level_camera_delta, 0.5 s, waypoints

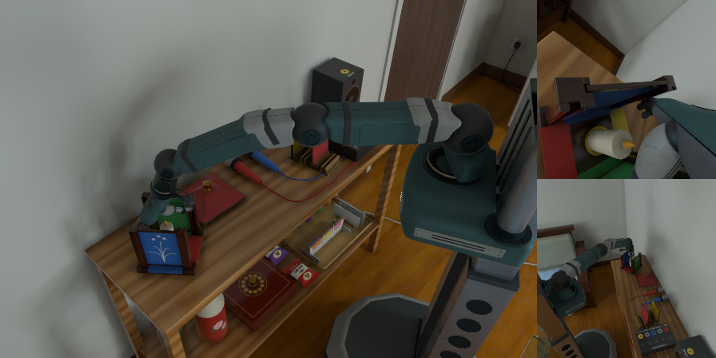R -292 947 836, 21 93 31, -86 33 -40, 96, tips 13 -34 108, 22 134 104, 4 130 108. Camera 1052, -1 68 73, 100 1 0

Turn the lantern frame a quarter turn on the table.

R499500498514459499500t496495494i503497502m500500500
